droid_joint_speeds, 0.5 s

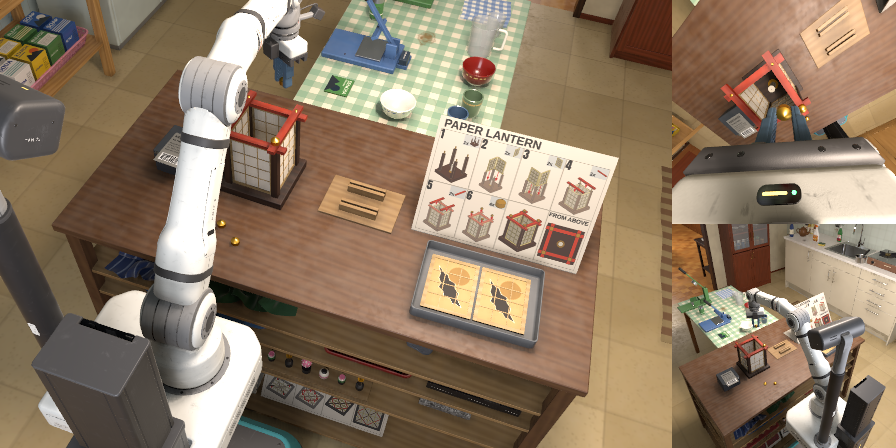R joints -3 30 69 0 82 -146, 662 33 344, -1 0 -100, -52 -85 0, 20. Torso joints 490. Base. Camera -476 -407 1282, 63 16 -76, 31 -95 6

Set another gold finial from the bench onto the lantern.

[0.03, 0.33, -0.14, 0.00, -0.21, -0.59, 1.00, 0.000, 0.000, 0.000, 0.000]
